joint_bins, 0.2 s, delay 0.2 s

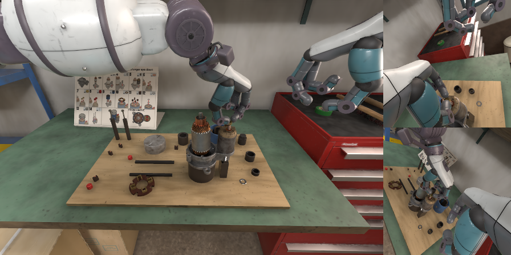R joints 4 110 58 127 106 -65 23, 570 -239 297, 0 0 -100, 84 54 0, 7, tips 24 39 134, 26 78 136, 9 54 93. L joints 144 33 -92 112 91 -59 31, 655 -89 213, -1 -1 -100, -60 80 0, 0, tips 24 -43 133, 27 -71 135, 9 -56 79. Torso joints 323. Base. Camera 257 2 436, 86 2 -52, 2 -100 0

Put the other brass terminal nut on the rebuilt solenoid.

128 128 128 128 128 128 128 14 128 128 128 128 128 128 128 128 128 128 128 128 128 127 128 128 0 128 128 128 128 128 128 128 128 128 128 128 128 128
